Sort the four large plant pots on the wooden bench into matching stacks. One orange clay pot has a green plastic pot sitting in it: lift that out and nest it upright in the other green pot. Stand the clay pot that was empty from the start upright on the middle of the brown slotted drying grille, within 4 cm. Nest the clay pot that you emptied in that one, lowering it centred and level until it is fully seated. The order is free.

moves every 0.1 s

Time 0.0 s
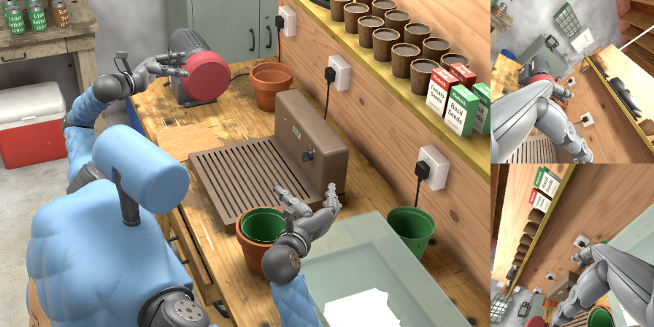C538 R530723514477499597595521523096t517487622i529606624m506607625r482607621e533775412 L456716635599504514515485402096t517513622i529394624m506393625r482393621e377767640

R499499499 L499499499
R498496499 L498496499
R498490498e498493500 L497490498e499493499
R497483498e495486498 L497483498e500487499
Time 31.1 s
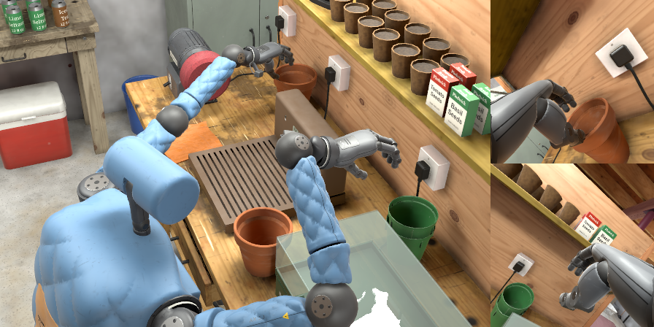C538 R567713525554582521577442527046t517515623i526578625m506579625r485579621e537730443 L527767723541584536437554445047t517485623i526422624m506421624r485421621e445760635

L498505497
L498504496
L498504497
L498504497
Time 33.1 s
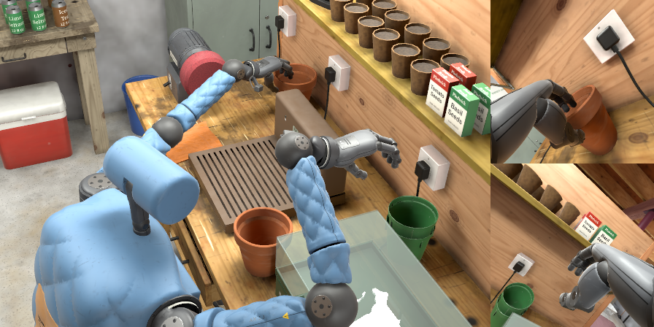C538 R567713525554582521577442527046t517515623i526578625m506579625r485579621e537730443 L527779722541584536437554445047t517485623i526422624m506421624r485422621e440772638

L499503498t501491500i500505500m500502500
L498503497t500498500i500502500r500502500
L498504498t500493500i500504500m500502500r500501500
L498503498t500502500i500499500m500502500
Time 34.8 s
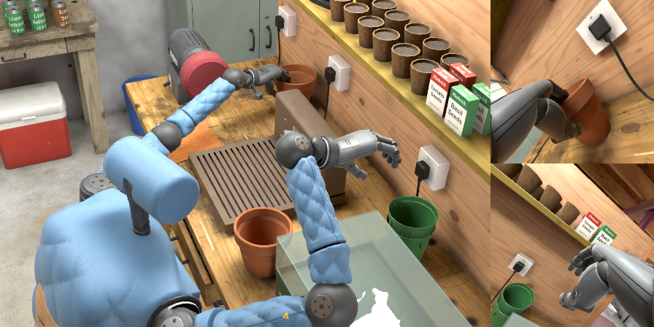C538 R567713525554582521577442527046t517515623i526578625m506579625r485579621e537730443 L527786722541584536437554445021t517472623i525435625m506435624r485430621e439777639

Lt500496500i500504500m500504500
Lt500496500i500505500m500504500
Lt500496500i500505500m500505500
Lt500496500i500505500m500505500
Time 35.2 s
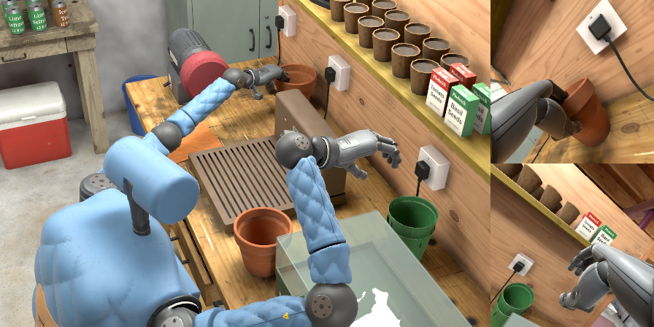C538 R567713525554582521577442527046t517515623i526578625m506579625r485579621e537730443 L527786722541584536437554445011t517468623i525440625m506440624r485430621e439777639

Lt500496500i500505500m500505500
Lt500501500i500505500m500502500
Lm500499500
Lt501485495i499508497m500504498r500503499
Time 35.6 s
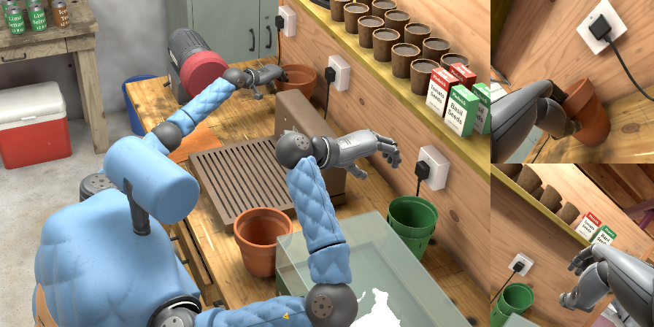C538 R567713525554582521577442527046t517515623i526578625m506579625r485579621e537730443 L527786722541584536437554445009t517468624i524444625m506442625r485430621e439776639

Lt503470488i499514493m500508496r500504499
L498498497t505461480i498520489m500512494r500506498
L498491497501500498500t505464481
L497481497502500497500i498521490m500512494
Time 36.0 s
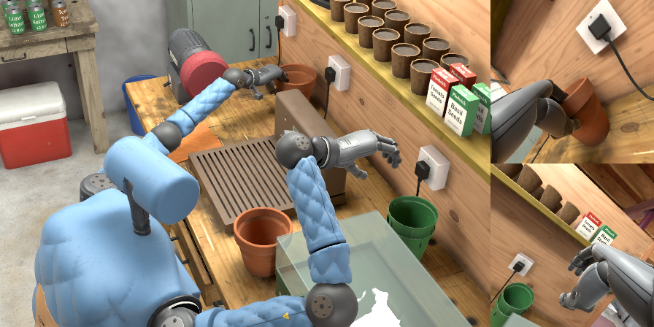C538 R567713525554582521577442527046t517515623i526578625m506579625r485579621e537730443 L527786722541584536437554445003t516464623i524445624m506443624r485431621e438777639

L494467494502501497500t506465482
L488457488502502497500
L478455478502505497500
L469464472502507498500
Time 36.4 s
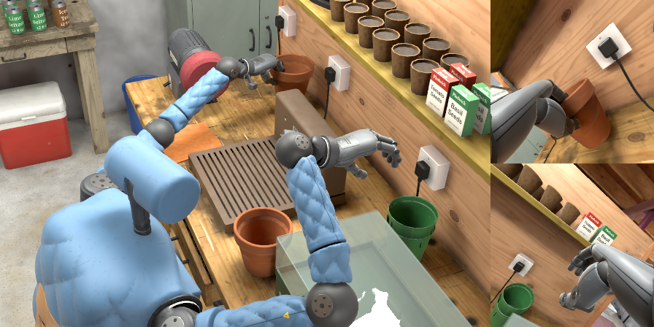C538 R567713525554582521577442527046t517515623i526578625m506579625r485579621e537730443 L522773718543583535436556447004t516464623i524445624m506444624r486432621e431776642

L464472469501508498500e456510512
L462476466501508498500e453507510
L462476464501509498500e453503506
L461475464501509498500
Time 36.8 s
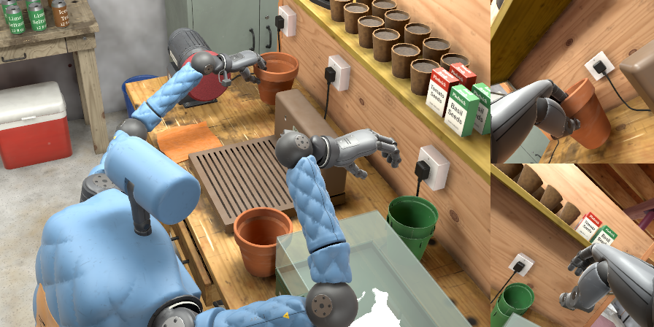C538 R567713525554582521577442527046t517515623i526578625m506579625r485579621e537730443 L507764703547583530430556456004t516464623i524445624m506444624r486432621e410778646

L462476464501509498500
L463479463500510498500
L466482459500510498500
L469484456500510498500
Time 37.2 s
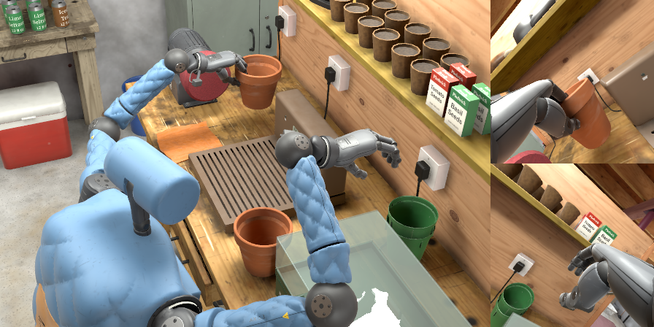C538 R567713525554582521577442527046t517515623i526578625m506579625r485579621e537730443 L492757686551583523424556466004t516464623i524445624m506444624r486432620e391776645

L473487453500511498500
L477491451500512498500
L483496449500512497500
L488500448500511497500
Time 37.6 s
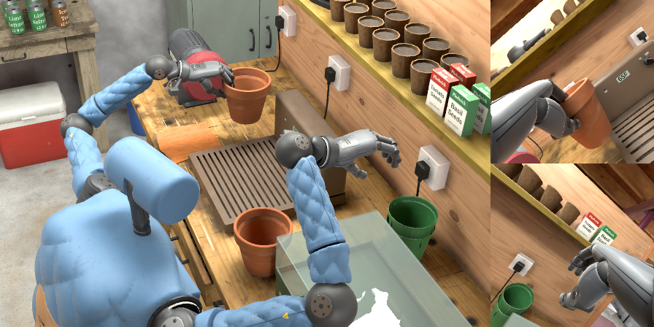C538 R567713525554582521577442527046t517515623i526578625m506579625r485579621e537730443 L483756665554583514420556479004t516464623i524445624m506444624r486432620e373769639

L492504448500511498500
L496506449500511498500t507464481e482489490
L499508450500511497500e489494493
L501509451500511497500
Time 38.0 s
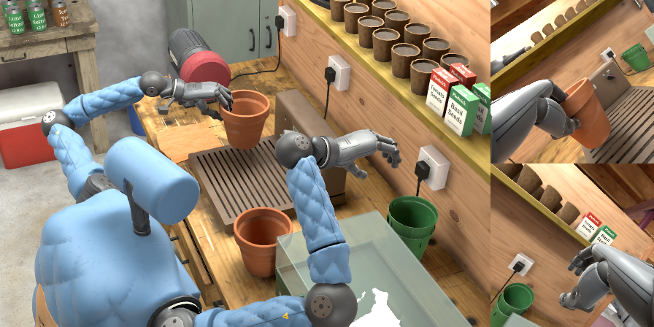C538 R567713525554582521577442527046t517515623i526578625m506579625r485579621e537730443 L482761642555583505417556493003t517464623i524445624m506444624r486432620e364763633

L502510455500510497500
L502510462500508497500
L501509474499505498500
L500507485499503498500
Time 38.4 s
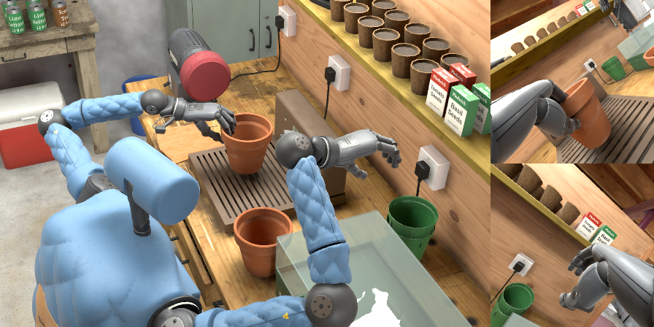C538 R567713525554582521577442527046t517515623i526578625m506579625r485579621e537730443 L484768625556583498417556502004t517464623i524445624m506444624r486432621e362762632

L499503494
hold
L499495499
hold
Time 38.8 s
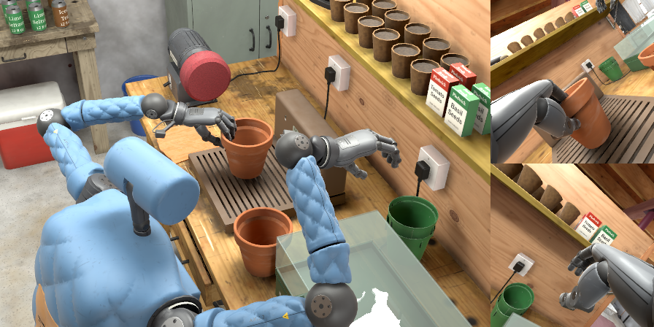C538 R567713525554582521577442527046t517515623i526578625m506579625r485579621e537730443 L484770624556583497417556503003t517464623i524445624m506444624r486432620e362761632

L499495499500500497500
L499499498500500496500
L499503498
L500508498501500497500
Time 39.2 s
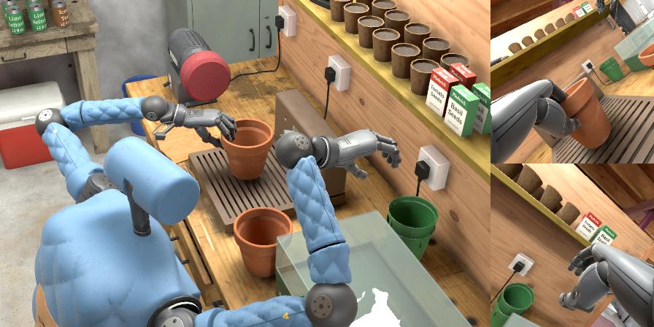C538 R567713525554582521577442527046t517515623i526578625m506579625r485579621e537730443 L484771624557582497418557503003t517464623i524445624m506444624r486432620e361761631

L500511498501500496500
L499509498
L499507498500500499500t506469485i499518491m500509495r500503500
L500502498t502486495i499508497m500504498r500501500
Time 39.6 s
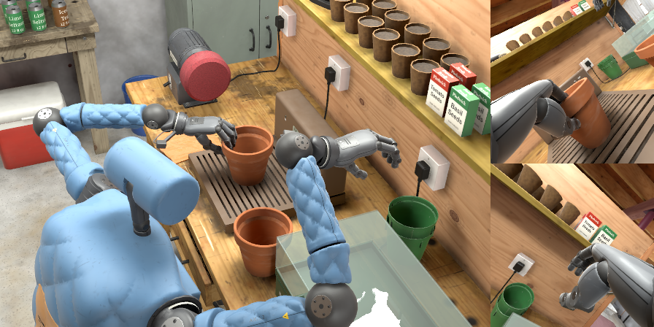C538 R567713525554582521577442527046t517515623i526578625m506579625r485579621e537730443 L484777624558581498419558504003t517464623i524445624m506444624r486432621e360760631

Lt500501500i500499500m500499500r500499500
Lt500501500m500499500
Lt500501500i500499500m500498500r500498500
Lt500501500i500499500m500498500r500498500
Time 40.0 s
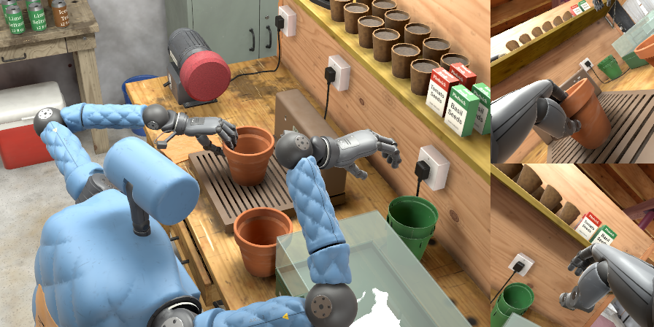C538 R567713525554582521577442527046t517515623i526578625m506579625r485579621e537730443 L485777624559581498419559504008t517467623i524442625m506442625r485431621e360760631

Lt500504500i500496500m500495500r500495500
Lt500511500i501489499m500490500r499490500
Lt500516500i502481499m500486500r499486500
Lt500515500i502482500m500485500r499485500
